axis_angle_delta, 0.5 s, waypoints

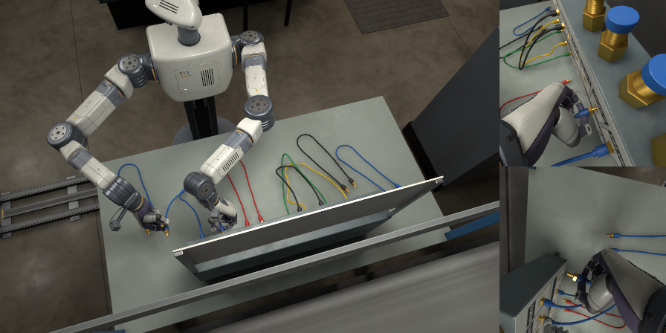R 648 -221 163, 45 79 -42, 0 -46 -89, 2, tips 18 34 106, 18 58 108, 7 45 63, -10 42 56, -22 42 51. L 702 -52 154, 46 -33 -82, 1 -93 38, 3, tips 19 -33 107, 18 -57 109, 7 -45 63, -10 -42 56, -22 -41 51. Base. Camera 982 -61 1350, -37 13 -92, 27 96 2

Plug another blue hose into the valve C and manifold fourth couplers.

right position: 0.1 0.0 -0.1; rotation: 0.18 0.98 0.07 0.1; gripper: 0.0; thumb: 0.2 2.1 -1.4; index: 0.5 -2.1 -1.5; middle: 0.0 0.0 0.0; ring: 0.0 0.0 0.0; little: 0.0 0.0 0.0
left position: 2.3 -0.1 0.3; rotation: 0.01 -0.93 0.36 7.4; gripper: 0.0; thumb: 0.2 -2.3 -1.5; index: 0.6 2.4 -1.8; middle: 0.0 0.0 0.0; ring: 0.0 0.0 0.0; little: 0.0 0.0 0.0
base: 0.0 0.0 0.0
